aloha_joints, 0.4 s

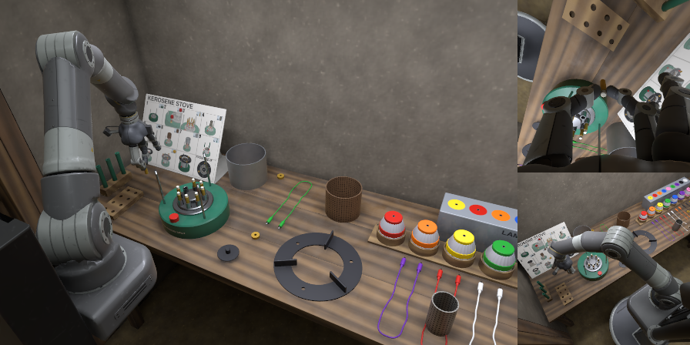R joints -36 41 -1 90 -14 55 -7, 565 348 980, 3 2 -100, 89 45 3, 7, tips 0 -17 175, 30 99 174, 0 14 177, -30 99 175. Torso joints 834. Base. Camera -260 -648 1764, 69 43 -58, 47 -88 -8
[-0.620, 0.714, -0.022, 1.579, -0.237, 0.952, -0.125, 0.05, 0.000, -0.017, 0.175, 0.030, 0.099, 0.174, 0.000, 0.014, 0.177, -0.030, 0.099, 0.175, 0.834, 0.000, 0.000, 0.000]

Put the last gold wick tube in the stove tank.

[-0.423, 0.577, 0.035, 1.729, -0.257, 0.928, -0.461, 0.00, 0.000, -0.011, 0.173, 0.030, 0.094, 0.176, 0.000, 0.004, 0.173, -0.030, 0.095, 0.176, 0.834, 0.000, 0.000, 0.000]
